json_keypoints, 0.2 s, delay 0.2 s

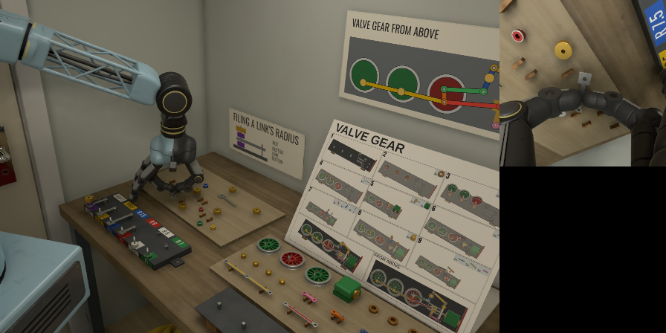R 742 24 36, 12 10 -99, -34 94 5, 0, tips 0 -13 158, 30 103 172, 0 9 160, -30 103 172. Base. Camera -212 -430 612, 87 23 -44, 26 -97 1
{"arm": {"points": [727.2, 11.9, 154.5, 745.2, 14.7, 35.5, 738.4, 33.5, 36.6], "thumb": [0.0, -13.3, 157.7], "index": [30.3, 103.4, 171.9], "middle": [0.0, 8.9, 159.8], "ring": [-30.3, 103.4, 172.2]}, "base": [0.0, 0.0, 0.000]}

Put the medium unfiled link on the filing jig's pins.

{"arm": {"points": [716.3, 9.3, 165.3, 732.9, 11.3, 46.1, 727.0, 30.3, 47.2], "thumb": [0.0, -10.6, 156.4], "index": [30.3, 100.7, 173.8], "middle": [0.0, 5.2, 158.3], "ring": [-30.3, 100.9, 173.0]}}
